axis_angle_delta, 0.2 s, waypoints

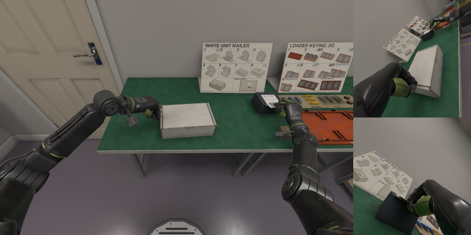R 654 -527 81, 89 1 -46, 46 0 89, 0, tips 15 39 124, 21 53 126, 3 53 125, -12 52 122, -27 49 109. L 522 85 137, 18 -21 -96, -64 72 -27, 0, tips 14 -42 124, 21 -52 126, 4 -51 125, -12 -51 121, -27 -53 109. Base. Head 0 47. Camera 103 -1 584, 68 0 -73, 0 -100 0

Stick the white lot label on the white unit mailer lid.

right position: -2.2 0.0 2.7; rotation: 0.33 0.92 0.20 0.2; thumb: 0.1 0.7 -0.2; index: -0.1 -0.6 -0.2; middle: 0.0 -0.2 -0.1; ring: -0.1 -0.1 -0.1; little: 0.0 0.1 0.0
left position: 0.0 0.0 0.0; rotation: -0.59 -0.81 0.02 0.2; thumb: 0.0 -0.4 -0.2; index: 0.0 0.3 -0.1; middle: 0.0 0.0 0.0; ring: 0.0 0.0 0.0; little: 0.0 0.0 -0.1
base: 0.0 0.0 0.0
